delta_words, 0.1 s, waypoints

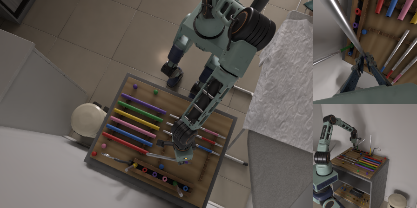R 96 956 -30, 4 94 -35, -17 35 92, 10. Base. Camera 1100, -1 97 22, 100 1 0

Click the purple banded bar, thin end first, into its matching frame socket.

R left 36 up 13 near 10 tipnear 4 ccw 6 tipleft 15 close 10 B500500500
